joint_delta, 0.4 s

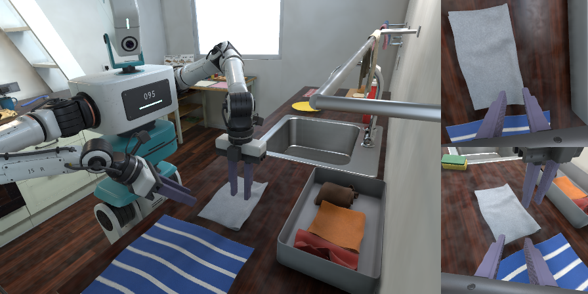R joints 93 80 -99 134 92 -40 -9, 411 -153 1018, 37 62 -70, 87 -49 2, 38. L joints 114 -6 -124 62 -49 71 -34, 516 -45 999, 0 -3 -100, 100 4 0, 32. Torso joints 398. Base. Camera 823 -566 1444, -52 73 -44, 83 55 -6

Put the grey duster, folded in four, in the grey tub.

R420589447559436680466503 L457444523418468535508503 B500500500
